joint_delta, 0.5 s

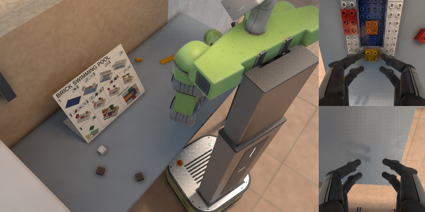R joints 38 -33 87 55 55 -141 84, 371 -423 70, 0 0 -100, 38 -92 0, 50, tips 19 -33 147, 18 33 147, -18 33 147, -18 -33 146. L joints -53 -11 64 60 59 -146 -46, 333 -137 54, 0 0 -100, 93 38 0, 39, tips 19 27 146, 18 -28 146, -18 -27 147, -18 27 147. Torso joints 638. Base. Camera -411 648 1249, 48 -31 -82, -54 -84 0

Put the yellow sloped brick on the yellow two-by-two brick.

R499501500499500500501500t500499501i500499500m500500500r500500500 L582498583442544447548506t500503500i500498500m500497500r500503500 B500500500
